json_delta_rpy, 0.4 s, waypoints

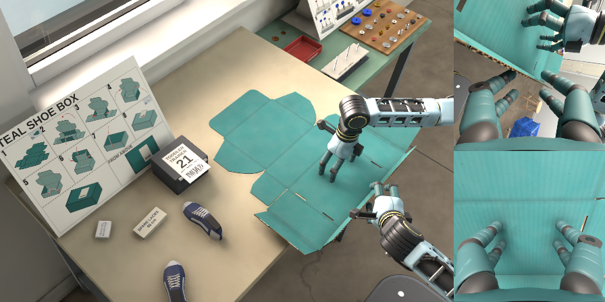R 481 -30 797, 0 0 -100, 0 -100 0, 81, tips 19 -49 131, 19 48 131, -19 49 131, -19 -48 131. L 324 33 867, 50 -67 -55, 33 -44 83, 37, tips 18 25 131, 19 -28 132, -19 -26 131, -19 25 131. Base. Camera 176 762 1866, 42 -45 -79, -73 -69 1

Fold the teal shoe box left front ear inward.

{"right": {"position": {"x": -1.5, "y": -0.4, "z": -9.3}, "rotation": {"roll": 0.0, "pitch": -0.1, "yaw": -0.1}, "grip": 0.71, "thumb": {"thumb_x": 0.1, "thumb_y": 0.2, "thumb_z": 0.0}, "index": {"index_x": 0.0, "index_y": -1.7, "index_z": 0.0}, "middle": {"middle_x": 0.0, "middle_y": -0.7, "middle_z": 0.4}, "ring": {"ring_x": 0.0, "ring_y": -3.0, "ring_z": 0.0}}, "left": {"position": {"x": -13.9, "y": 5.4, "z": -2.5}, "rotation": {"roll": -2.0, "pitch": -1.4, "yaw": 2.3}, "grip": 0.31, "index": {"index_x": 0.0, "index_y": 2.5, "index_z": -0.9}, "middle": {"middle_x": 0.0, "middle_y": -0.1, "middle_z": 0.0}, "ring": {"ring_x": 0.0, "ring_y": 0.5, "ring_z": 0.0}}, "base": {"forward": 0.1, "left": 0.0, "turn_left": 0.0}}
